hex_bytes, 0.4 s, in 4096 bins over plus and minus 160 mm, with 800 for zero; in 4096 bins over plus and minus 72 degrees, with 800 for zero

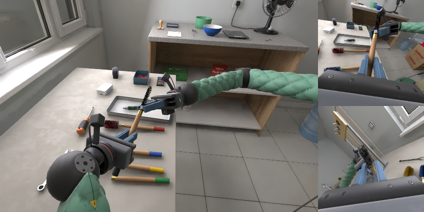R -32 337 443, -76 -12 -64, -60 50 62, 24. L -68 377 364, 36 37 86, 92 0 -38, 16. Camera 577, 3 59 81, 100 -4 0

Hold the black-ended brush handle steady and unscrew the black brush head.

80D7AE8144EA801A91C8E8017F8807800800800FF9
